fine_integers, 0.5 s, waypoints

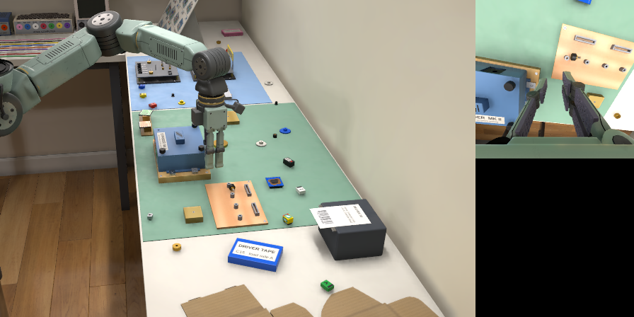R 746 -105 864, -1 -5 -100, 20 -98 5, 27. Base. Camera 542 -1400 1578, 18 86 -48, 98 -19 2
74636,-10459,86386,30789,3046,-182,2731,0,0,0

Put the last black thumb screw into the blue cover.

77395,-12147,84957,26161,16408,-549,2735,4,-7,0
